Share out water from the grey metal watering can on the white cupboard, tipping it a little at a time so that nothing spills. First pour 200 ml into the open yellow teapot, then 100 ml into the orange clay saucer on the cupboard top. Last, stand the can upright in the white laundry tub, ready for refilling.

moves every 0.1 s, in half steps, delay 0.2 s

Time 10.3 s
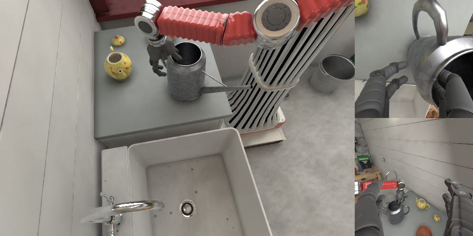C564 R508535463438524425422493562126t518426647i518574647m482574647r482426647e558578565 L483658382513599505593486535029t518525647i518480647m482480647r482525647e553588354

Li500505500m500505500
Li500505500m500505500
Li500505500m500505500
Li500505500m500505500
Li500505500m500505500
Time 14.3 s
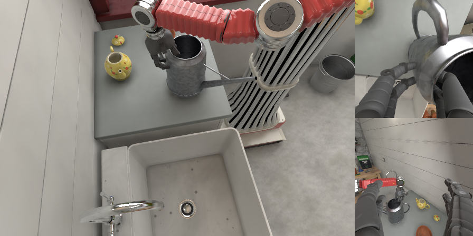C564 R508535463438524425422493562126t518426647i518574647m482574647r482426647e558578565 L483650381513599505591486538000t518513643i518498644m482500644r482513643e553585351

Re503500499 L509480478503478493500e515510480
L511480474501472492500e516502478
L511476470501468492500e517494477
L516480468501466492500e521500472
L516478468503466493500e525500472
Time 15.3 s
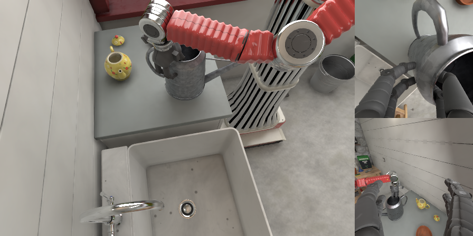C564 R508535463438524425422493562126t518426647i518574647m482574647r482426647e557578565 L488646365508599511556487582000t518513643i518498644m482500644r482513643e562590335

L522480475505464493500e531506472
L523480477504462495500e533504473
L525482478504462495500e536506472
L524480480504462495500e536506472
L526484481506464496500t500480490i500538468r500465477e537508474
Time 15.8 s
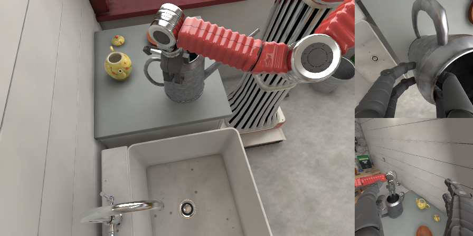C564 R508535463438524425422493562126t518426647i518574647m482574647r482426647e558578565 L493643358505599511525488596000t518513643i518498644m482500644r482513643e569592328

L524482484505464498500i500537470
L525482487504464500500i500538468
L528482490504462502500i500537469
L529482493503462503500i500538468
L529482497502464505500
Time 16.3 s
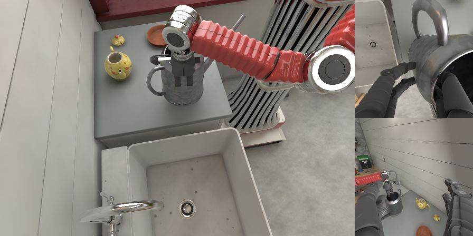C564 R507536463438524425422493562126t518426647i518574647m482574647r482426647e558578565 L499642354500599510491490599000t518513643i518498644m482500644r482513643e577594322

L529484504502464505500
L527484507500464504500
L527482509498464506500
L524482510497464507500
L520484513496466509500
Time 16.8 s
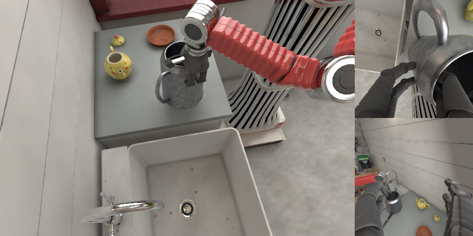C564 R508535463438524425422493562126t518426647i518574647m482574647r482426647e558578565 L506640354493600503459495591000t518513643i518499644m482500644r482513643e583597318

L518486519496466509500e518522503
L517488520495464507500e514522508
L514486523493464506500e502504501
L509486524491466507500e492484492
L505486524493466510500e483476493
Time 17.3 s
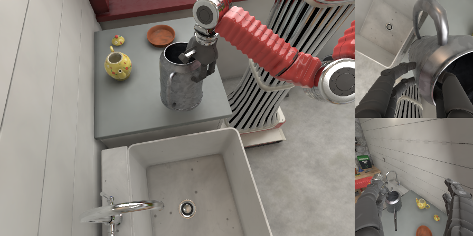C564 R508535463438524425422493562126t518426647i518574647m482574647r482426647e558578565 L510640358490599489431501573000t518513644i518499644m482500644r482512643e583599321

L502488525493466512500e479474498
L499490523492464509500e470472504
L497490523491464507500e465472511
L492490523491464505500e461476520
L490490524491466505500e460478527
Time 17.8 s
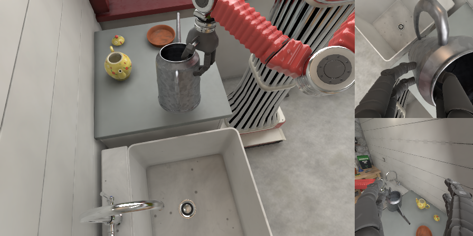C564 R508535463438524425422493562126t518426647i518574647m482574647r482426647e558578565 L510640364492596475412505547000t518513644i518499644m482500644r482512643e574593323

L486490522491466505500e458472528
L483492519489464504500e457468529
L480492516489464504500e457470534
L477492514489464504500e461472535
L474492511492464503500e463468536
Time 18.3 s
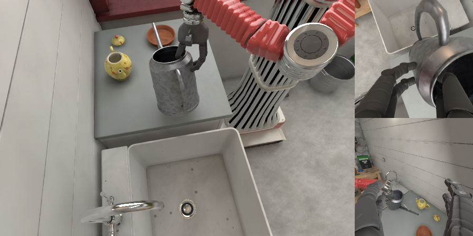C564 R508535463438524425422493562126t518426647i518574647m482574647r482426647e558578565 L505640368504593464402510515000t518514644i518500644m482500644r482512643e562586332

L473492508492464503500e463464536
L475492502492466503500e469466532
L476492501494468504500i499535469m499534473e474472530
L478490499496472505500e477474527
L481490498494476504500e481474524
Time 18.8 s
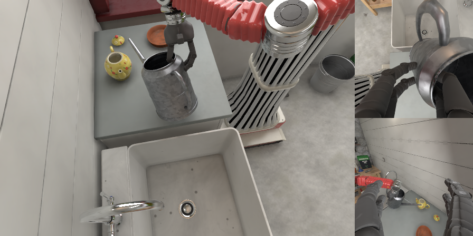C564 R507535463438524425422493562126t518426647i518574647m482574647r482426647e558578565 L498641369519591462402513482000t518514644i518500644m482500644r482512643e553578343

L486488498494482504500e485478520
L489486500494486504500e488484517
L493484501494492504500e489488515
L495484502494496504500e490490513
L497482503495498502500e491486511
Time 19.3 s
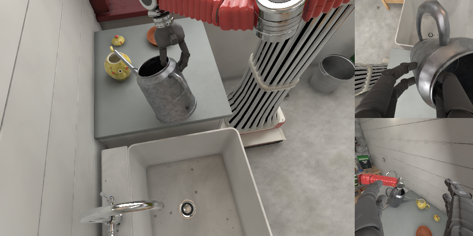C564 R507536463438524425422493562126t518426647i518574647m482574647r482426647e558578565 L494641369527589464407515467000t518515645i518501643m482500644r482512643e549573349

L498480506493498501500i499534470m499534473e495488511
L500482504e492484508
L500484504491500505500e493484506
L501484503e494490504
L500484504493502506500e497492501
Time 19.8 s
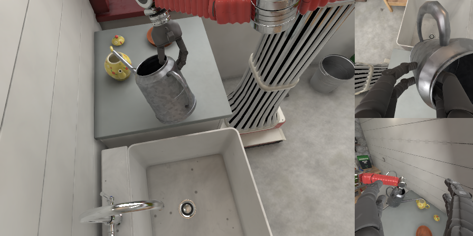C564 R507535463438524425422493562126t518426647i518574647m482574647r482426647e558578565 L493639369529588462408516465000t518515645i518501643m482500644r482512643e547570353

L501486503492500508500e498494499
L501488503492500508500e498496499
Lt501477488i499533471m499534473r499466478e498498499
hold
L503488503495500507500
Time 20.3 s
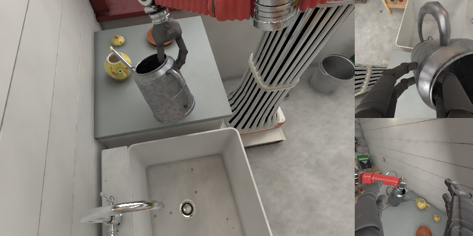C564 R507536463438524425422493562126t518426647i518574647m482574647r482426647e558578565 L493639369528587460407514465000t518515645i518501643m482500644r482512643e547570353

hold
L502488501
L500490500493500506500
L501490498491500505500
L501490498491502505500i499533472m499534473r499466478
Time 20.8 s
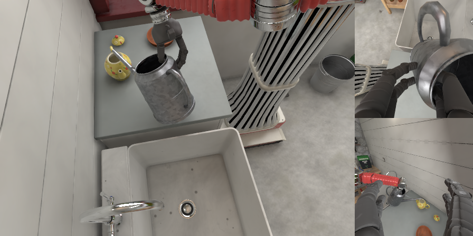C564 R507535463438524425422493562126t518426647i518574647m482574647r482426647e558578565 L493639369527587459407513465000t518515645i518501643m482500644r482512643e547570353

L500490496491504505500
L498490495489504506500
L499492493486502507500i499533472m499534473r499466478
L499492493486502507500t501476488i499533472m499534473r499466478
L499492493489504506500i499533472m499534474r499466478
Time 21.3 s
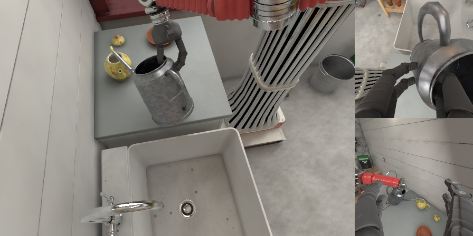C564 R507535463438524425422493562126t518426647i518574647m482574647r482426647e558578565 L492639367526585454406510467000t518515645i518501643m482499644r482512643e546570354

L499492493489504506500i499533472m499534473r499467478
L501492492486504507500i499533472m499534474r499467478
L501492494487504505500i499533472m499534473r499467478
L500490496489502506500t502476487i499532473m499534474r499467479
Li499532473m499534474r498467479
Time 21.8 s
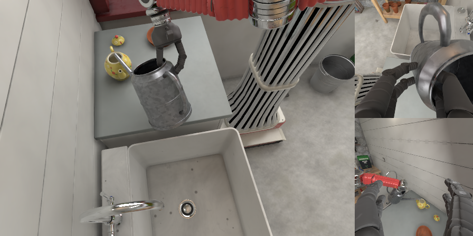C564 R507535463438524425422493562126t518426647i518574647m482574647r482426647e558578565 L492640364524581447405507469000t518515645i518502643m482499644r482511643e546570355

L502490501492502508500i499532473m499535474r498467479
L502490501i499532473m499535474r498467479
L502490501i499532473m499535473r498468479
Lt501475487i499532473m499535473r498467479
Li499532473m498535474r498468480
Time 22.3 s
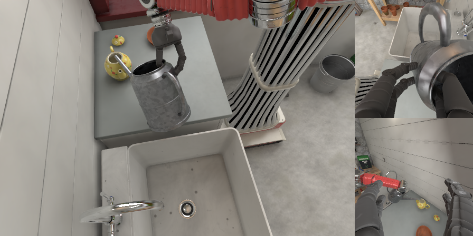C564 R507535463438524425422493562126t518426647i518574647m482574647r482426647e558578565 L491640363522580445405506470000t518515645i518502643m482499644r482511643e546570355

Li499532473m498535474r498468480
Li499532473m498535473r498468479
Li498532473m498535473r498468479
Li498532473m498535473r498468479
L503488503i498532473m498535473r498468479
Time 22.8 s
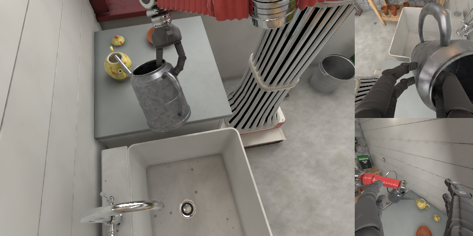C564 R507535463438524425422493562126t518426647i518574647m482574647r482426647e558578565 L491640363522580445405506470000t518515645i518502643m482499644r482511642e546570355

Li498532473m498535473r498468479
L503488503t501475486i498532473m498535473r498468479
Li498532473m498535473r498468479
Li498532473m498535473r498468479
Li498532474m498535474r498468480
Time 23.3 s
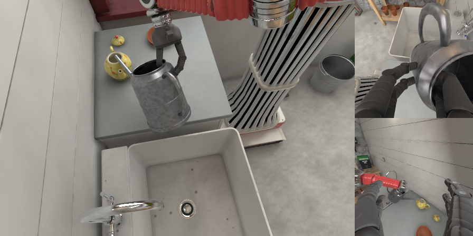C564 R507535463438524425422493562126t518426647i518574647m482574647r482426647e558578565 L491640363522580445405506470000t518515645i518502643m482499644r482511642e546570355

Li498532474m498535474r498468480
Li498532474m498535473r498468480
L500490504494500504500i498532474m498535473r498468480
L500492504i498532474m498535473r498468480
L500494504491498505500i498532474m498535473r498468480
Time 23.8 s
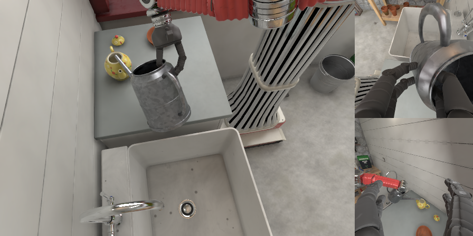C564 R507535463438524425422493562126t518426647i518574647m482574647r482426647e558578565 L491640363523580445405506470000t518515645i518502643m482499644r482511643e546570355

L500492504i498532474m498535473r498468480
L500490504492500503500i498531474m498535473r498468480
L499486506492500503500i498531474m498535473r498468480
L499484508492498503500i498531474m498535473r498468480
L499482508490498502500i498531474m498535473r498468480
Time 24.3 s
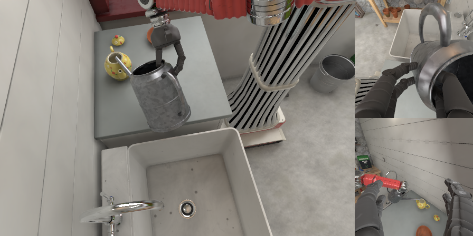C564 R507535463438524425422493562126t518426647i518574647m482574647r482426647e558578565 L491640363524578443405507469000t518515645i518502643m482499644r482511643e546571358

L499482506490498502500i498531474m498535473r498468480
L499480506490498502500i498531474m498535473r498468480
L499480508490498502500i498531474m498535473r498468480
L501480509488500502500i498531474m498535473r498468480
L500478511488500502500t501474485i498531474m498535473r498468480
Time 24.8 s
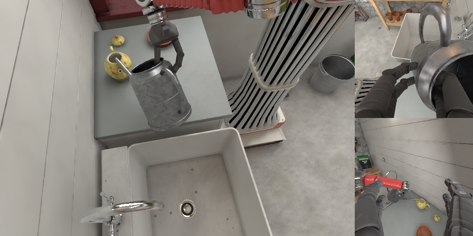C564 R507535463438524425422493562126t518426647i518574647m482574647r482426647e558578565 L490638365528576441406509467000t518515645i518502643m482499644r482511642e544570364

L499478508488498502500i498531474m498535473r498468480
L499478508488498502500i498531474m498535473r498468480
L499478508488498502500i498531475m498535473r498469481
L499478508i498530475m498535473r498469481
L499480508490500502500i498530475m498535473r498469481
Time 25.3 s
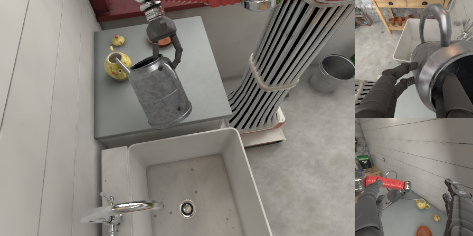C564 R507535463438524425422493562126t518426647i518574647m482574647r482426647e558578565 L489635366531572437407510466000t518516645i518502643m482499644r482511642e543570370

L499482506490498502500i498530475m498535473r498469481
L501482509490498502500i498530475m498535473r498469481
L501484507490500502500i498530476m498535473r498469481
L499484506490500502500i498530476m498535473r498469481
L500486504i498530476m498535473r498469481
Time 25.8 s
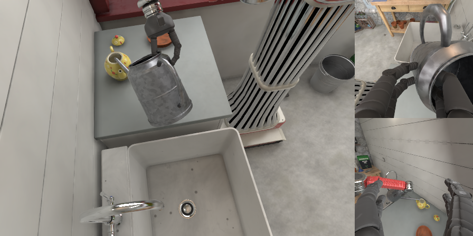C564 R507536463438524425422493562126t518426647i518574647m482574647r482426647e558578565 L489633367533569435407511464000t518516645i518502643m482499644r482511642e543570375

Lt502473485i498529476m498535473r498469481
Li498529476m498535473r498469481
L501488503i498529476m498535473r498469481
Li498529476m498535473r498469481
Li498529476m498535473r498469481
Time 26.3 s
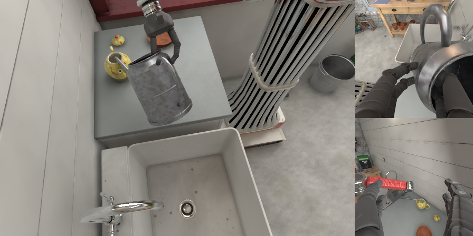C564 R507535463438524425422493562126t518426647i518574647m482574647r482426647e558578565 L489632367534568435407511464000t518516645i518502643m482498644r482511642e543570377

Li498529476m498535473r498469481
Li498529477m498535473r498469482
Lt501473484i498529477m498535473r498469482
Li498529477m498535473r498469482
Li498529477m498535473r498469482
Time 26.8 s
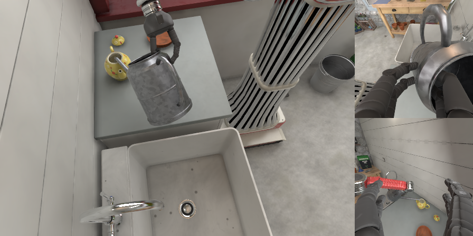C564 R507535463438524425422493562126t518426647i518574647m482574647r482426647e558578565 L489632368534568435407511464000t518516645i518502643m482499644r482511643e543569377

Li498529477m498535473r497469482
Li498529477m498535473r497470482
Li498529477m498535473r497470482
Li498529477m498535473r497470482
Li497529477m498535473r497470482
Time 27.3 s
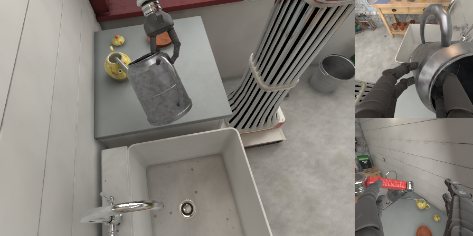C564 R507535463438524425422493562126t518426647i518574647m482574647r482426647e558578565 L489632368534568435407511464000t518516645i518502643m482498644r482511643e543569377

Li497529477m498535473r497470482
Lt502472484i497529477m498535473r497470482
Li497529478m498535473r497470482
Li497529478m498535473r497470482
Li497529477m498535473r497470482
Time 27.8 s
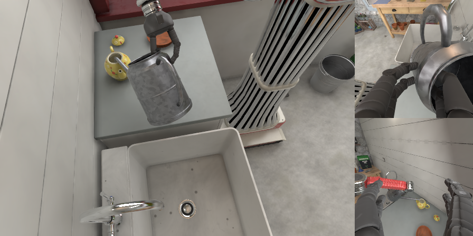C564 R507535463438524425422493562126t518426647i518574647m482574647r482426647e558578565 L489632368534568435407511464000t518516645i518502643m482498644r482511643e543569377

Li497529477m497535473r497470482
Li497529477m497535473r497470482
Li497529477m497535473r497470482
Li497529477m497535472r497470482
Li497529477m497535472r497470482
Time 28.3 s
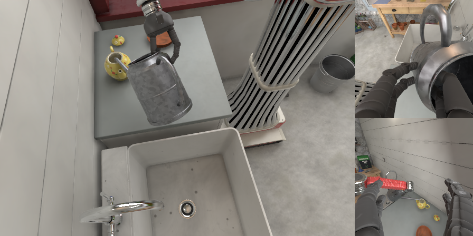C564 R507535463438524425422493562126t518426647i518574647m482574647r482426647e558578565 L489632368534568435407511464000t518516645i518502643m482498644r482511643e543569377

Li497529477m497535472r497470482
Li497529477m497535473r497470482
Lt501472483i497529477m497535472r497470482
Li497529477m497535472r497470482
Li497529477m497535472r497470482
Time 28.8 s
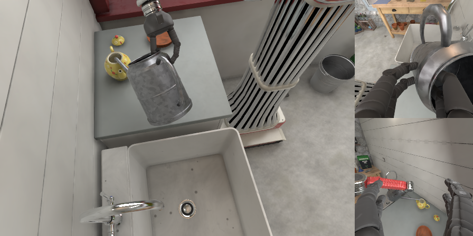C564 R507535463438524425422493562126t518426647i518574647m482574647r482426647e558578565 L489632368534568435407511464000t518516645i518502643m482498644r482511643e543569377

Li497529478m497535473r497470483
Li497529478m497535473r497470482
Lt502472483i497529478m497535473r497470482
Li497529478m497535473r497470483
Li497528478m497535473r497470483
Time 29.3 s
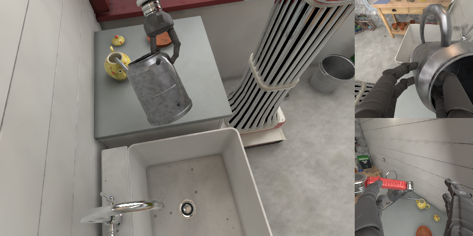C564 R507535463438524425422493562126t518426647i518574647m482574647r482426647e558578565 L489632368534568435407511464000t518516645i518502643m482498644r482511643e543569377

Li497529478m497535473r497470483
Li497529478m497535473r497470482
Li497529478m497535473r497470482
Li497529478m497535473r497470483
Li497529478m497535473r497470483
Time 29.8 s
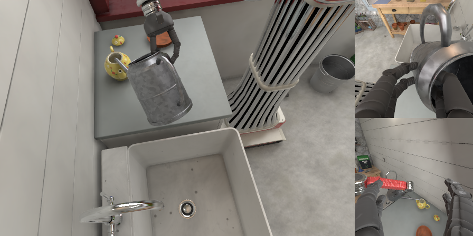C564 R507535463438524425422493562126t518426647i518574647m482574647r482426647e558578565 L489632368534568435407511464000t518516645i518502644m482499644r482511643e543569377

Li497528478m497535473r497470483
Li497528478m497535473r497470483
Li497528478m497535473r497470483
Li497528478m497535473r497470483
Li497528478m497535473r497470483
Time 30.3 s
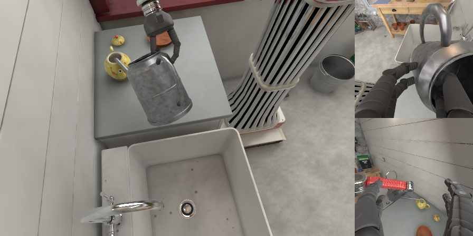C564 R507535463438524425422493562126t518426647i518574647m482574647r482426647e558578565 L489632368534568435407511464000t518516645i518502643m482499644r482511643e543569377

Li497528478m497535473r497470483
Li497528478m497535473r497470483
Li497528478m497535473r497470483
Li497528479m497535473r497470483
Li497528479m497535473r497470483
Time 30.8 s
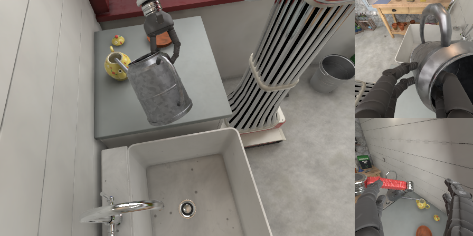C564 R507535463438524425422493562126t518426647i518574647m482574647r482426647e558578565 L489632368534568435407511464000t518516645i518502643m482499644r482511643e543569377

Li497528479m497535473r497470483
Li497528479m497535473r497470483
Li497528479m497535473r497470483
Li497528479m497535473r497470483
L503492503i497528479m497535473r497470483
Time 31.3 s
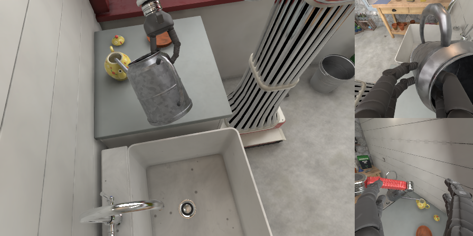C564 R507535463438524425422493562126t518426647i518574647m482574647r482426647e558578565 L489632368534568435407511464000t518516645i518502644m482499644r482511643e543569377

L504494502i497528479m497535473r497470483
L504496500496500505500t501471482i497528478m497536472r497470483
L503500497498500506500i497528479m497535473r497470483
L504504495499500508500i497528479m497535473r497470483
L507506494501500509500i497528479m497535473r497470483
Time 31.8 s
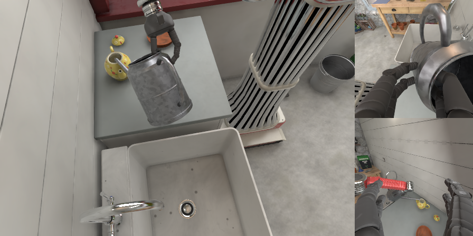C564 R508535463438524425422493562126t518426647i518574647m482574647r482426647e558578565 L489633367533569435407511464000t518516645i518502644m482499644r482511643e543570375

L507506494501500509500i497528479m497535473r497470483
L507508494501500509500i497528479m497536472r497470483
L507508494501502509500i497528479m497535473r497470483
L507506494501502509500i497528479m497535473r497470483
L505504493501500507500i497528478m497536472r497470483
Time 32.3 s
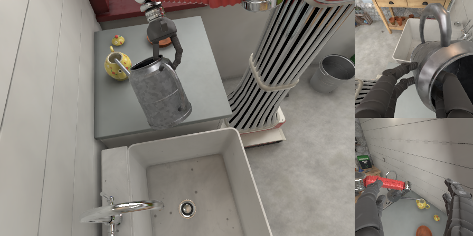C564 R508535463438524425422493562126t518426647i518574647m482574647r482426647e558578565 L490637365529573438406508466000t518516645i518502644m482499644r482511643e544570367

L507504494501500507500i497528479m497536472r497470483
L506502496501500509500i497528479m497535473r497470483
L504500495501500509500i497528479m497535473r497470483
L504498495501500509500i497528479m497535473r497470483
L503496497501500509500i497528479m497536472r497470483
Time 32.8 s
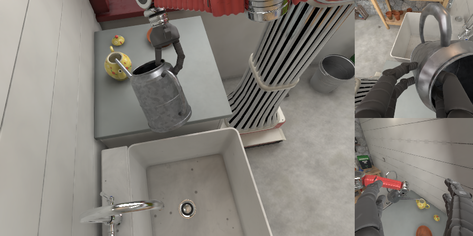C564 R508535463438524425422493562126t518426647i518574647m482574647r482426647e558578565 L491641363526577442406506466000t518516645i518502644m482499644r482511643e545571360

L504492500499502508500i497528479m497536472r497470483
L502488505496504505500i497528479m497536472r497470483
L502484510496506505500i497528479m497536472r497470483
L503480514496510505500i497528479m497536472r497470483
L504476515498514504500i497528479m497536472r497470483
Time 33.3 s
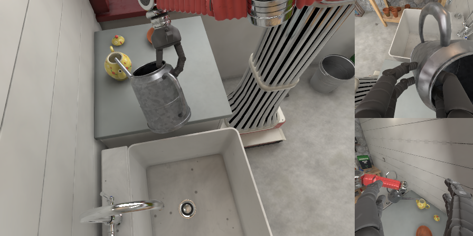C564 R507535463438524425422493562126t518426647i518574647m482574647r482426647e558578565 L491641363523579443405506469000t518515645i518502644m482499644r482511643e546571357

L504474515499518502500i497528479m497536472r497470483
L502474516503520499500i497528479m497536472r497470483
L499472517505524498500i497528479m497536472r497470483
L497472518508526497500i497528479m497536472r497470482
L495476522508530497500i497528479m497536472r497470483
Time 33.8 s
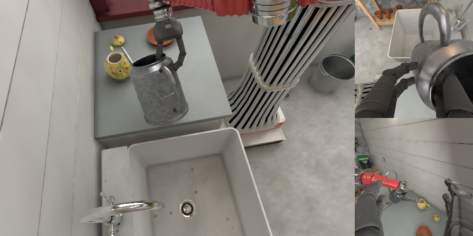C564 R508535463438524425422493562126t518426647i518574647m482574647r482426647e558578565 L491637367516581443401510487000t518515645i518502644m482499644r482511643e546567354

L495484526503532497500i497528479m497536472r497470482
L496492531500534500500i497529479m497535472r497469482
L497498533498532504500i497529479m497535472r497470482
L497502532499530506500i497529479m497535472r497470482
L498504525499526506500i497529479m497536472r497470482
